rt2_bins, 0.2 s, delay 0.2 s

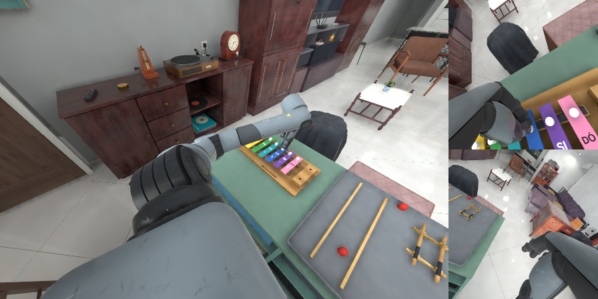R 335 -502 365, 0 0 -100, 100 0 0, 96, tips 17 -13 122, 29 106 123, 6 107 125, -18 107 121. L 591 391 69, -32 -14 -94, -87 -34 35, 0, tips 17 -44 123, 24 -51 125, 6 -47 123, -13 -41 62. Base. Head 62 46. Camera 87 71 577, 33 61 -72, 88 -47 0

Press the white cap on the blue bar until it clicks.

0 128 128 128 128 128 128 0 128 128 128 128 128 128 128 128 128 128 128 128 127 128 123 127 130 128 255 127 134 131 129 125 130 128 126 129 128 128 128 128 128 128 128 128
